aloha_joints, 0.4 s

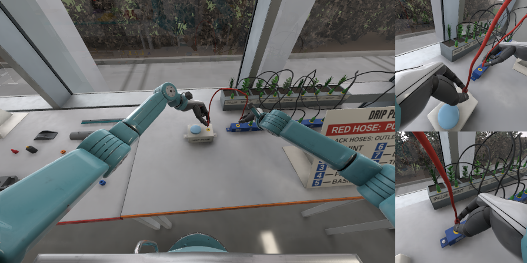R joints 51 43 -58 96 19 -56 115, 621 -211 80, 40 53 -75, 73 -68 -8, 2, tips 12 35 124, 16 59 125, 6 44 66. L joints 64 1 -40 45 70 -65 13, 592 -43 94, -43 -55 -72, -88 42 22, 2, tips 12 -35 124, 16 -59 126, 6 -45 66. Torso joints 303. Base. Head 0 50. Camera 147 0 554, 64 0 -77, 0 -100 0
[1.117, 0.022, -0.705, 0.792, 1.213, -1.127, 0.224, 0.02, 0.012, -0.035, 0.124, 0.016, -0.059, 0.126, 0.006, -0.045, 0.066, 0.891, 0.746, -1.020, 1.680, 0.334, -0.982, 2.004, 0.02, 0.012, 0.035, 0.124, 0.016, 0.059, 0.125, 0.006, 0.044, 0.066, 0.303, 0.000, 0.000, 0.000, 0.000, 0.871]

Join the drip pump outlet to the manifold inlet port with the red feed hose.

[1.091, 0.012, -0.713, 0.789, 1.195, -1.092, 0.209, 0.00, 0.013, -0.044, 0.122, 0.018, -0.050, 0.123, 0.006, -0.045, 0.064, 0.888, 0.720, -1.053, 1.632, 0.288, -0.947, 2.034, 0.00, 0.015, 0.044, 0.122, 0.017, 0.050, 0.123, 0.006, 0.044, 0.064, 0.303, 0.000, 0.000, 0.000, 0.000, 0.871]
